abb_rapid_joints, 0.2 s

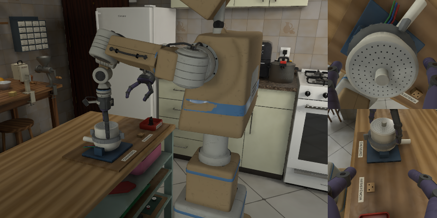R joints 59 43 -46 98 -72 11 143, 425 -126 200, 8 78 -61, 99 -10 0, 84, tips 0 -51 146, 0 50 146. L joints 101 -3 -117 66 -68 20 -70, 451 91 113, 1 0 -100, 63 -77 1, 126, tips 0 75 146, 0 -74 146. Torso joints 521. Base. Camera -201 970 562, 38 -87 -32, -92 -40 0
T_ROB_R: MoveAbsJ [59.0,42.7,-46.2,97.9,-71.5,11.4,142.8], vmax, fine, tool0;
T_ROB_R: g_MoveTo 84.0;
T_ROB_R: Set_thumb [0.0,-50.7,146.1];
T_ROB_R: Set_index [0.0,49.9,146.3];
T_ROB_L: MoveAbsJ [101.5,-2.8,-117.1,66.3,-68.0,20.0,-70.0], vmax, fine, tool0;
T_ROB_L: g_MoveTo 126.1;
T_ROB_L: Set_thumb [0.0,74.6,146.0];
T_ROB_L: Set_index [0.0,-74.2,146.3];
Set_torso [521.5];
Set_base [0.0,0.0,0.0];

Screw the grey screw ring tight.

T_ROB_R: MoveAbsJ [58.9,42.7,-46.2,97.8,-71.5,11.4,142.7], vmax, fine, tool0;
T_ROB_R: g_MoveTo 84.5;
T_ROB_R: Set_thumb [0.0,-50.8,146.1];
T_ROB_R: Set_index [0.0,50.3,146.3];
T_ROB_L: MoveAbsJ [100.8,-2.6,-113.4,64.3,-72.3,19.1,-44.2], vmax, fine, tool0;
T_ROB_L: Set_index [0.0,-74.5,146.4];
Set_base [0.2,0.0,0.0];
